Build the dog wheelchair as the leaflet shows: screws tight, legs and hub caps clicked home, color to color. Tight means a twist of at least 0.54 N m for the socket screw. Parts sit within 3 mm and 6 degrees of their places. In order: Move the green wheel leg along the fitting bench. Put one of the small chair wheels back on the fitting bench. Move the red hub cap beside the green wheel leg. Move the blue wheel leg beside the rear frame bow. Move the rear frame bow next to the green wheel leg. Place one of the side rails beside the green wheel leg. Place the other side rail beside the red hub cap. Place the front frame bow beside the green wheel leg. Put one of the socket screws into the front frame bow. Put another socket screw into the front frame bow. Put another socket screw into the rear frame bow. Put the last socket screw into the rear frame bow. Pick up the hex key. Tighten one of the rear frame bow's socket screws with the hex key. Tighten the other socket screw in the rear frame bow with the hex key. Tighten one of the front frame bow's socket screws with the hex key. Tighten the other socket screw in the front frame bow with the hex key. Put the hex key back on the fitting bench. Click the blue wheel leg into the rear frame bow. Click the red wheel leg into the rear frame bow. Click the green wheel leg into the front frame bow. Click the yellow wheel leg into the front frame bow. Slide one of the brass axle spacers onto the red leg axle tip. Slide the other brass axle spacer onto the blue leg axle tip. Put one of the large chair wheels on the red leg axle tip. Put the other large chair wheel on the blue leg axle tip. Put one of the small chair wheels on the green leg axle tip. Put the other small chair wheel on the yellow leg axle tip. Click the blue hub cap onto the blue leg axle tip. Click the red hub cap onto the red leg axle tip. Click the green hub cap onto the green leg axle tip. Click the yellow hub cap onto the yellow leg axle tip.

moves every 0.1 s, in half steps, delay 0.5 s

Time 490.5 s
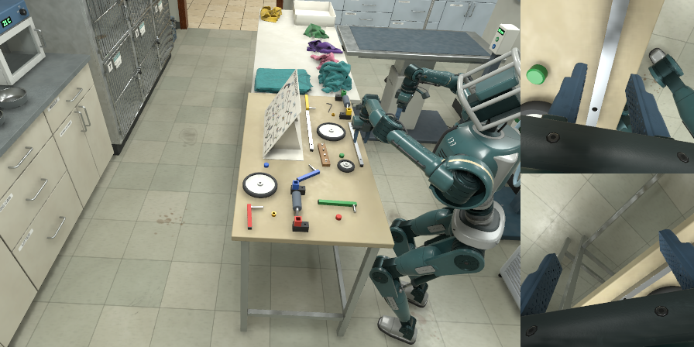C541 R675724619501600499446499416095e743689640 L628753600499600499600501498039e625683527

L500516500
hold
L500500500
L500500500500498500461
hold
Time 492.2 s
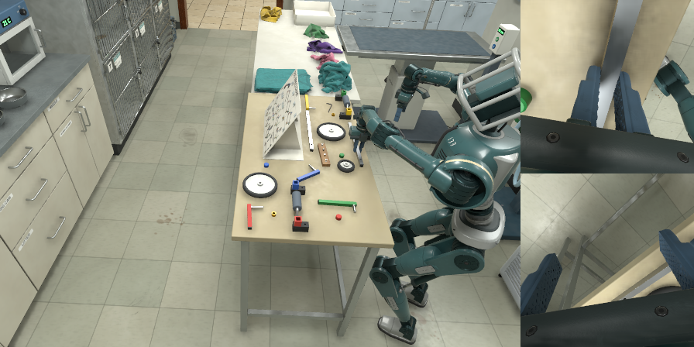C541 R675724619501600499446499416095e743689640 L628763600499600499600501499015e625688528

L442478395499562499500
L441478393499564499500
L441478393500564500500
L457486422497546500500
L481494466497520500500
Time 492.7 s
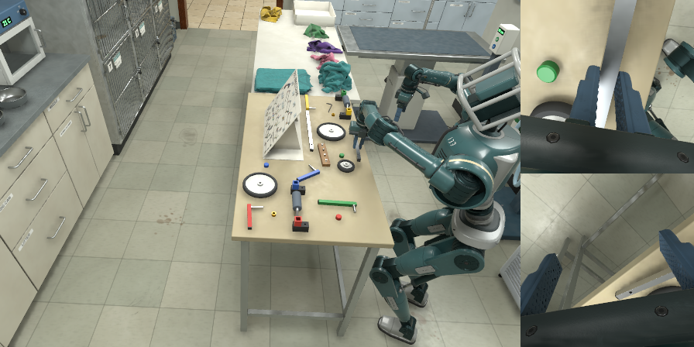C541 R675724620501600499446499416095e744689640 L621752589499600500597501475017e612677514

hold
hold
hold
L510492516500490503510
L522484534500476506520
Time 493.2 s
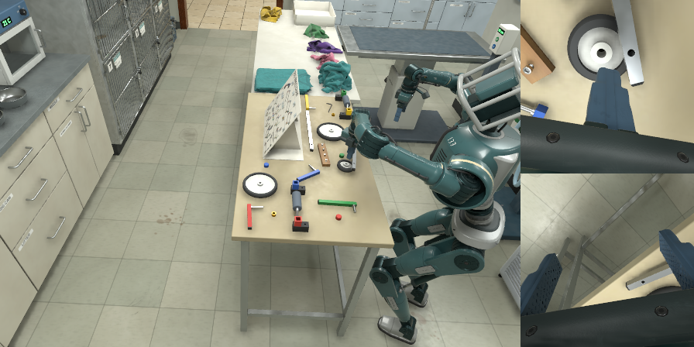C541 R675723619501600499446499416095e744689640 L608747564499600500573501432000e601673492

L537474553500462508500
L546470564500454511521
L546470567500454511500
L543472561500456511509
L533478549500466508500
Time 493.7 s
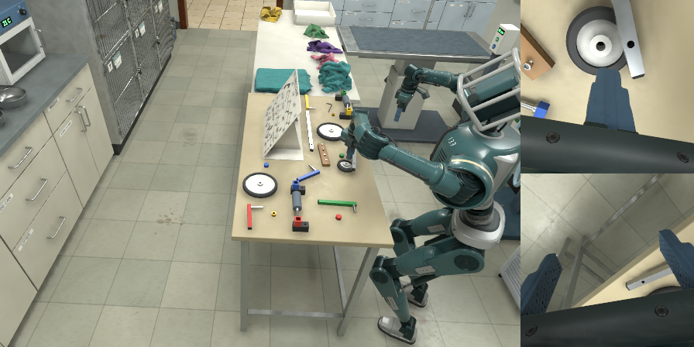C541 R675724619501600499446499416095e743689640 L610745568497600499578502438011e603672496

L522484531500478506500
L511492514500488503500
L504498504
hold
hold
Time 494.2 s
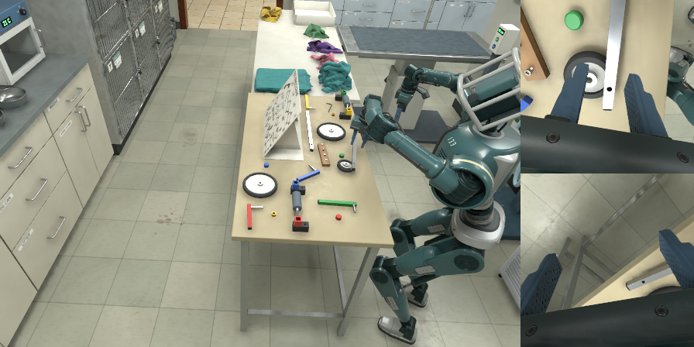C541 R675724620501600499446499416095e743689640 L620738583489599496595510470038e615668513

L497518500
L494538500
L493554498499500499500
L492558497
L493552498
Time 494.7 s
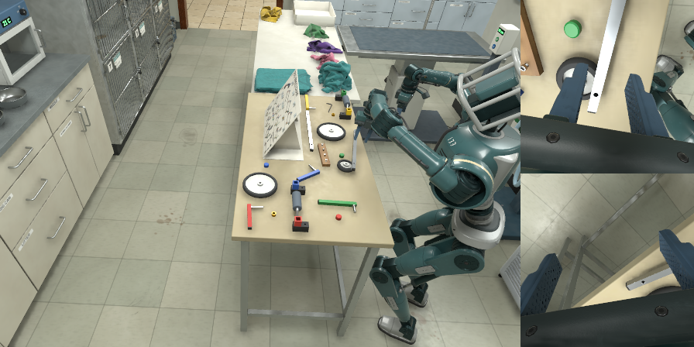C541 R675724619501600499446499416095e743689640 L623737586487599495597512478038e618668516

L496542499
L496534499
L496534499
L496532499
L496528499
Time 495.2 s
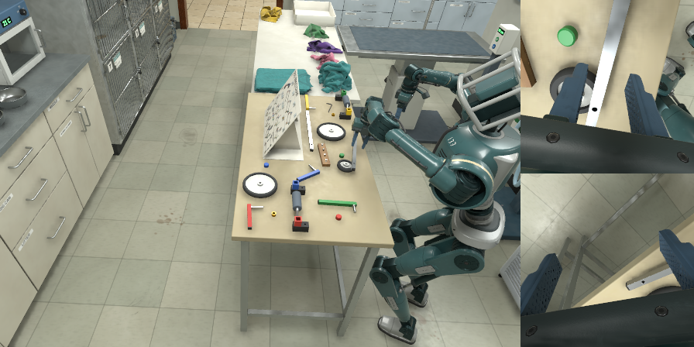C541 R675724619501600499446499416095e743689640 L621748585488599495597511478038e616674517

L499516499
hold
hold
L500500500500500500462
hold
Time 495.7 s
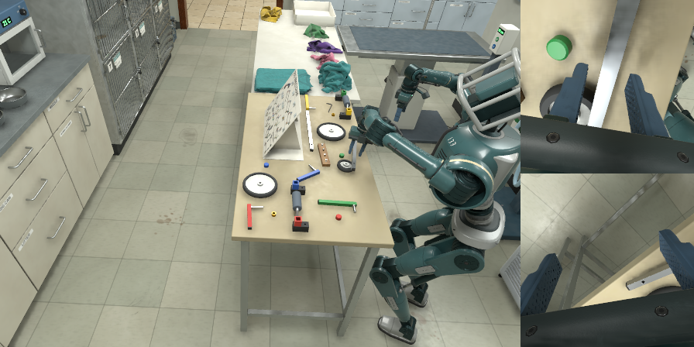C541 R675724619501600499446499416095e743689640 L620758585488599495597511478038e615679518

hold
hold
hold
hold
hold
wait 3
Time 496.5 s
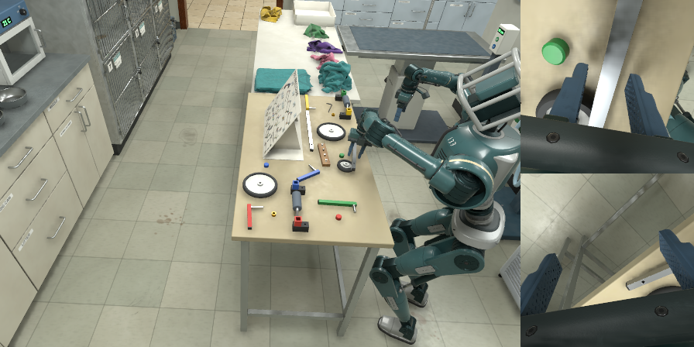C541 R675724619501600499446499416095e743689640 L620759585488599495597511477024e615680518

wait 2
L500476500
L500450500e502470493
L499432501e504458490
L499428499500502500500
L494432491501506499500
L489442480500512497500
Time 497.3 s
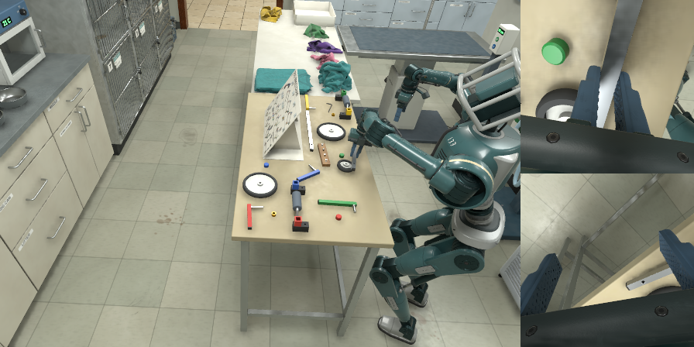C541 R675724619501600499446499416095e743689640 L620759585488599495597511477015e615679517

L472464452500530497500
L456486423501550496500
L442498403500562494500
L439500397499566493500
L439500395497568494500e456506381
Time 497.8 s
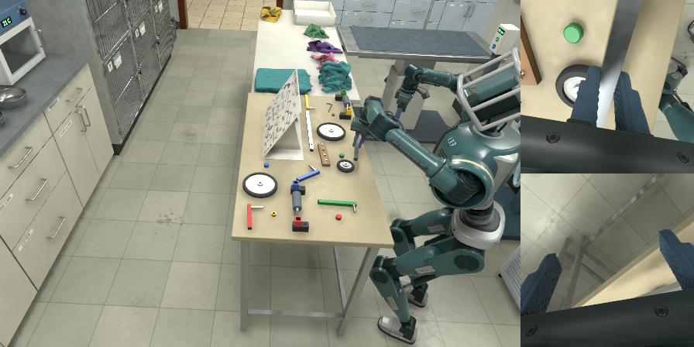C541 R675724620501600499446499416095e743689640 L619741584488599496596511474015e614669513

L441502393497568494500e469508385
L441502393496570493500
L439502392494568494500
L443502399496562496500
L450502412496556496500
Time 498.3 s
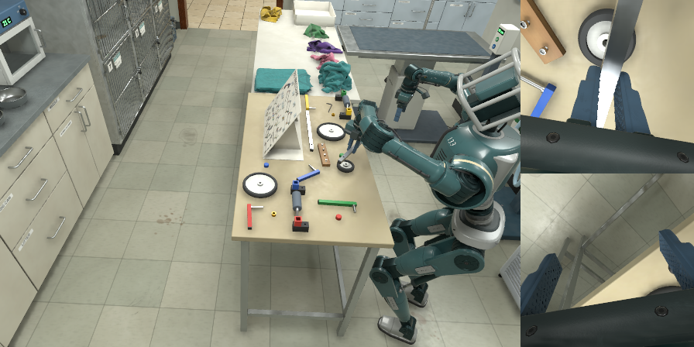C541 R675724619501600499446499416095e744689640 L604738558493600501567506426015e600668484

L461502432496544496500
L474500453496530499500e505504462
L485500476497516500500e503500483
L496500493e501498496
Le501496499
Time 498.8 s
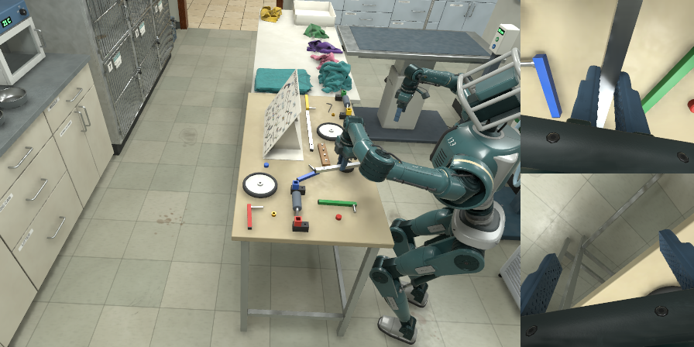C541 R675724619501600499446499416095e744689640 L590739530499600501513501401015e597673456

hold
hold
L507522502
L516548499
L523568497
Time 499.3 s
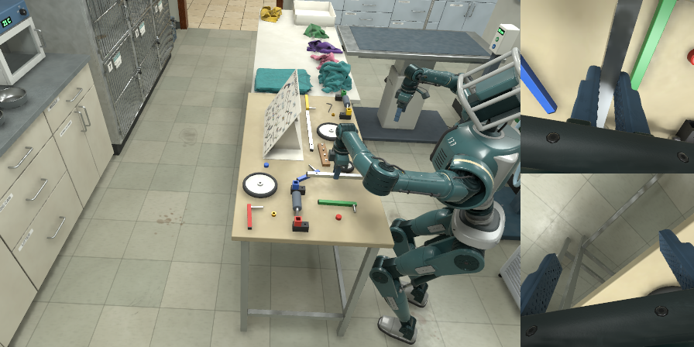C541 R675724619501600499446499416095e744689640 L586739524500600499498499400015e598674451

L521574499
L516568499
L507552499
L501540499
L496530501500502500500
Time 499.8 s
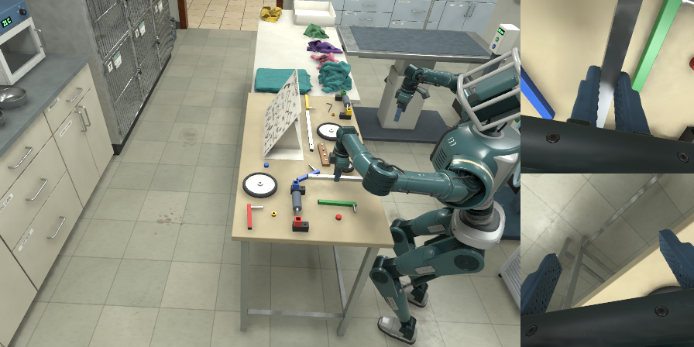C541 R675724620501600499446499416095e743689640 L588746524499600499499499400015e597677451

L490518501
L483506500
L480500500
L477498500
L473498501
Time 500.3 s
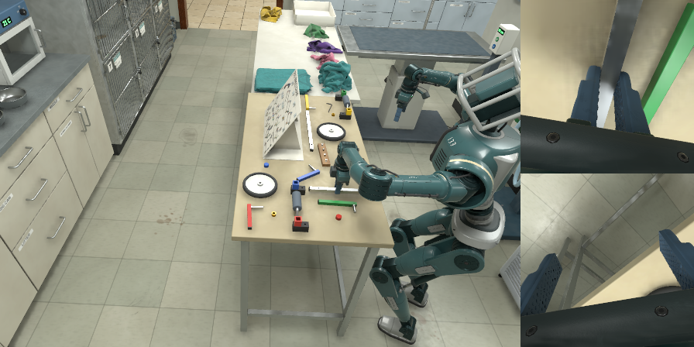C541 R675724619501600499446499416095e743689640 L591761523499600499498499400015e596683453

L470500501
L465500501e498498510
L458500502e498496513
L456498501
L462498501
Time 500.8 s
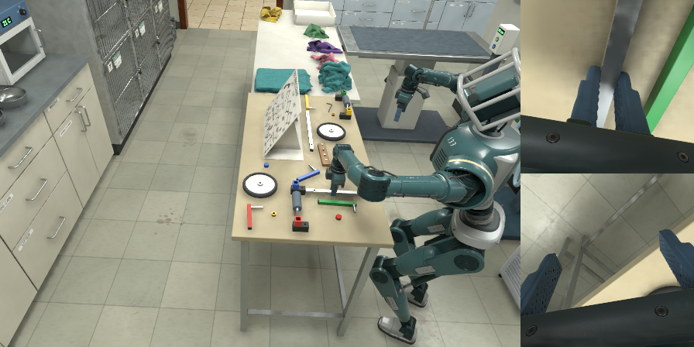C541 R675724619501600499446499416095e743689640 L585763523499600499498499400015e596684453

L477500500
hold
L500500500
hold
hold
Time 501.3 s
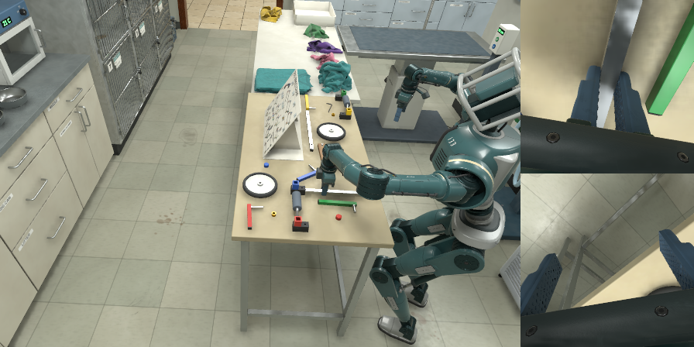C541 R675724619501600499446499416095e744689640 L575763523500600499497499400015e595684456

hold
L500500500500500500513
L500498500
L500492500
L500470500
L500448503500496500500
L501444513500486500500
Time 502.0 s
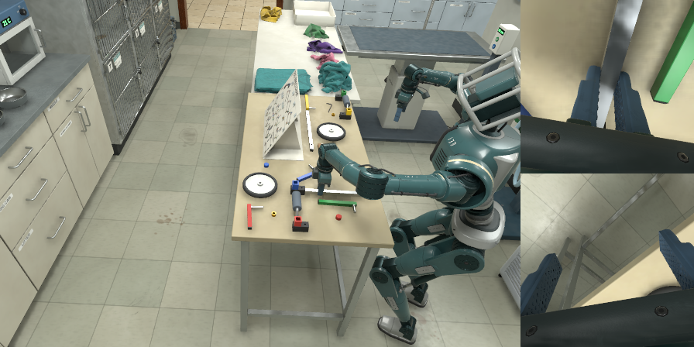C541 R675724619501600499446499416095e744689640 L573763523499600499497499400021e595684456

L502454525499472499500
L504470544500450497500
L502480557500434500505
L503484564500428500500
L505484562500428500508e503486561
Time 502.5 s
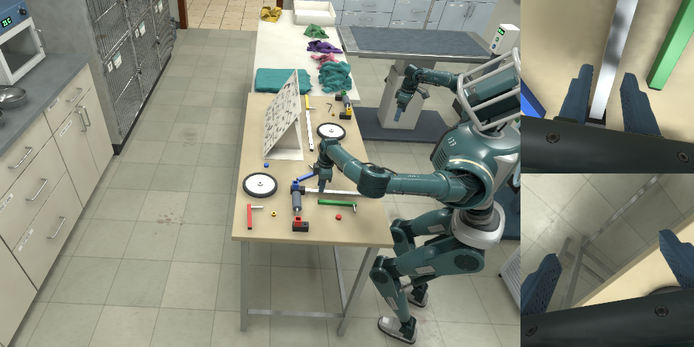C541 R675723619501600499446499416095e743689640 L574752525499600499505499400028e596681456

L506484564500426500500e508482562
L505482565501426501500
L503484564501428501500
L505484562500428500500
L505484559500430500500
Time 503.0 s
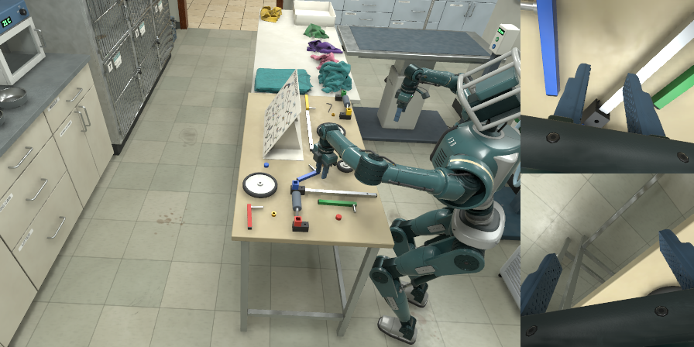C541 R675724619501600499446499416095e743689640 L574747539501600499557499418036e596678470

L503486555501436501503
L504490541501452501500
L502494528500468500500
L500496514500482500500
hold
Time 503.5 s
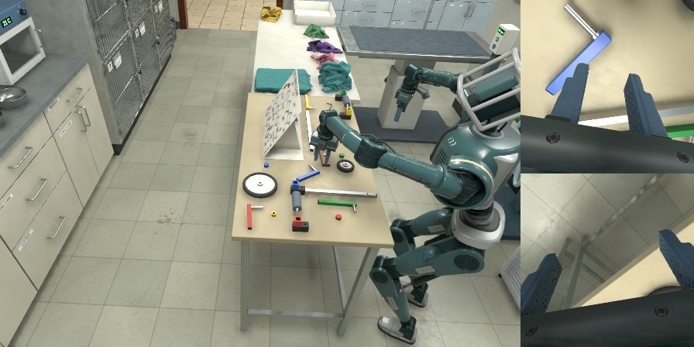C541 R675724620501600499446499416095e743689640 L575742558500600499597500477036e599676487

L500500500
hold
hold
hold
B501499500
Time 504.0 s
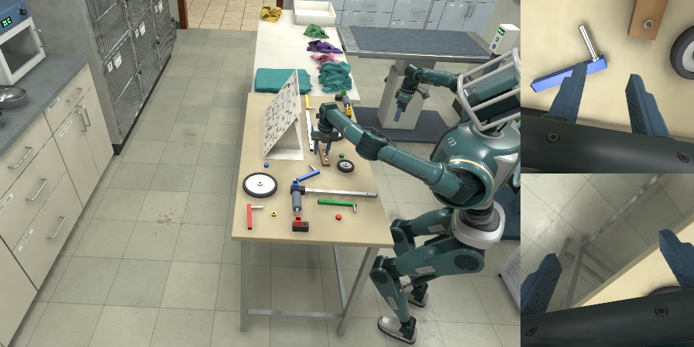C541 R675724619501600499446499416095e743689640 L576741563500600499600500498039e601676494

B503495500
B507489500
B511484500
B515479500
B518474500
B520471500
B522468500
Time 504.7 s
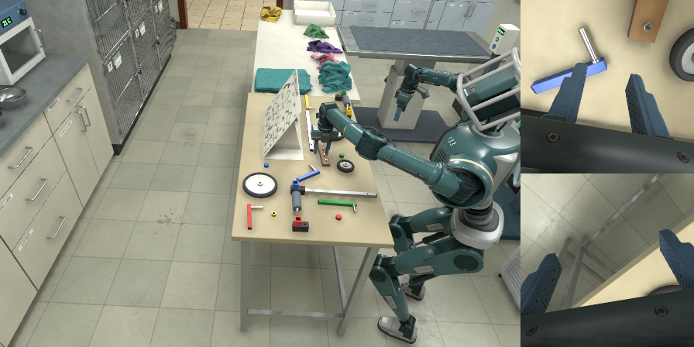C541 R675723623501600499446499416095e743689643 L576741567500600499600500498039e601676496

B524466500
B525464501
B525464501
B525464500
B524465500
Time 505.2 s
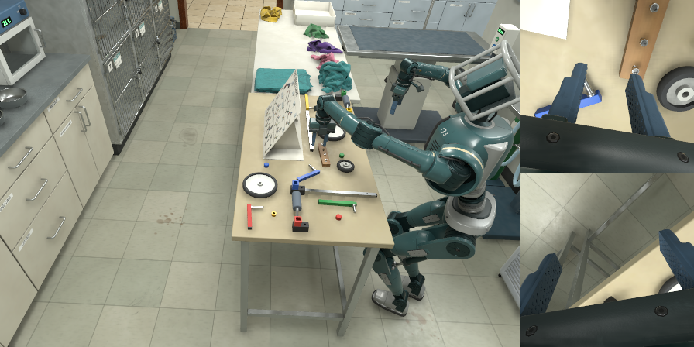C541 R674723641501600499446499416095e742689660 L575741585500600499600500498039e600676513

B523467500
B520470500
B518474500
B515478500
B512483500
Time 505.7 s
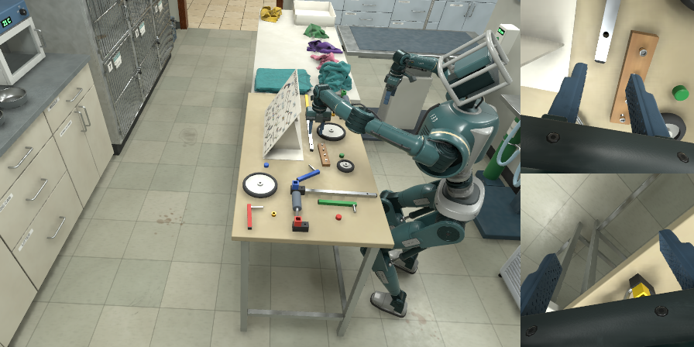C541 R672724663501600499446499416095e741689684 L573741606500600499600500498039e599676537

B508488500
B505493500
hold
hold
hold
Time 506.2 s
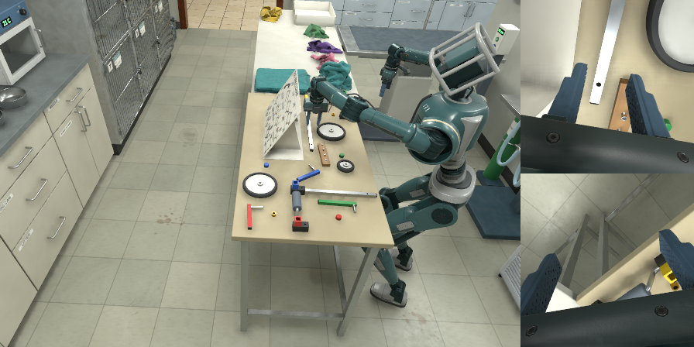C541 R671724679501600499446499416095e740689700 L572741623500600499600500498039e598676553

hold
hold
L500518503
L501538504
L501554504
